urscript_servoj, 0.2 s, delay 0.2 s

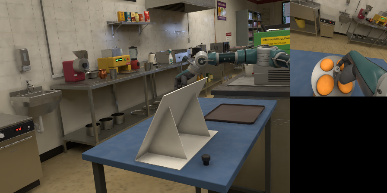R joints 102 49 -101 72 -97 51 -125, 728 -265 162, 13 34 -93, 94 -35 1, 8, tips 15 30 124, 15 61 126, 7 45 63, -11 43 56, -22 42 51. Torso joints 632. Base. Camera 63 1018 440, 56 -80 -20, -83 -55 -9
servoj([1.7861, 0.8571, -1.7566, 1.2642, -1.6966, 0.8909, -2.1763])
rq_move(233)
set_thumb([0.015, 0.030, 0.124])
set_index([0.015, 0.061, 0.126])
set_middle([0.007, 0.045, 0.063])
set_ring([-0.011, 0.043, 0.056])
set_little([-0.022, 0.042, 0.051])
set_torso([0.632])
set_base([0.000, 0.000, 0.0000])

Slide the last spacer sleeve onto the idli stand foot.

servoj([1.8044, 0.8539, -1.7473, 1.2556, -1.6833, 0.9159, -2.1901])
rq_move(222)
set_thumb([0.015, 0.027, 0.124])
set_index([0.015, 0.064, 0.126])
set_ring([-0.010, 0.043, 0.056])
set_base([0.000, 0.000, 0.0001])
